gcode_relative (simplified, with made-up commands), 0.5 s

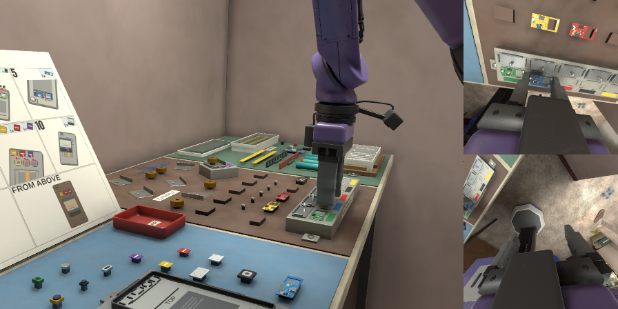R 338 -257 308, 0 0 -100, 0 -100 0, 94. L 413 91 45, 0 0 -100, 56 -83 0, 45. Base. Camera -70 591 252, 83 -52 -21, -52 -85 3

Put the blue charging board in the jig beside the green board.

T2 G91 G1 X0.0 Y-0.2 Z-6.4 A0.0 B0.0 C0.0 S41.3
